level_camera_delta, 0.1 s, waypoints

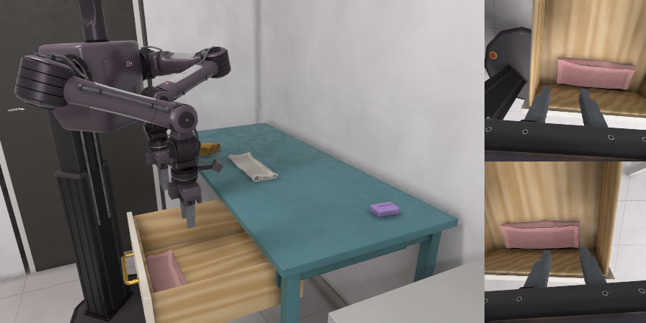R -159 471 843, -3 100 8, 43 8 -90, 40. L -273 471 1081, 4 100 -7, 43 -8 -90, 40. Base. Camera 1383, -1 35 94, 100 3 0

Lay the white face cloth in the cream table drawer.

R506500505499498501500 L506501504499500500500 B540570612
